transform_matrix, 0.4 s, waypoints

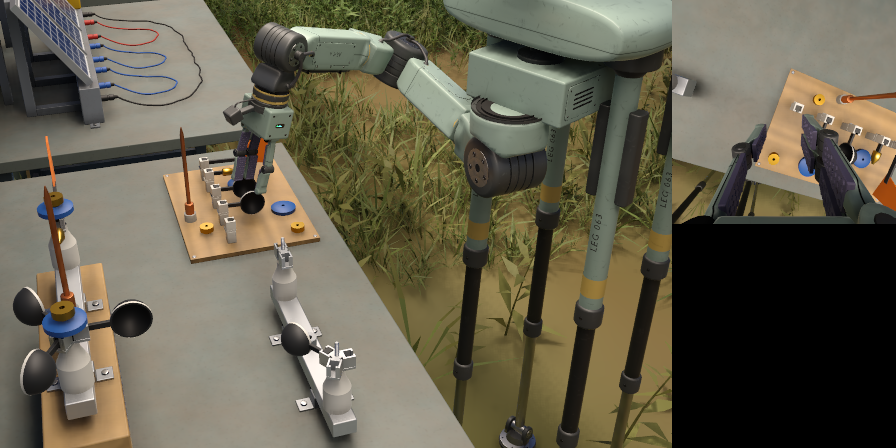R 539 -319 143, 22 -12 -97, -5 -99 11, 44. Base. Camera 1331 821 859, -56 -65 -51, -75 66 -1
matrix: 0.975 -0.051 0.218 0.539 -0.026 -0.993 -0.118 -0.319 0.223 0.109 -0.969 0.143; gripper: 0.044
base: 0.000 0.000 0.000

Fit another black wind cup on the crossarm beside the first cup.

matrix: 0.899 -0.403 0.171 0.483 -0.400 -0.915 -0.055 -0.412 0.178 -0.019 -0.984 0.094
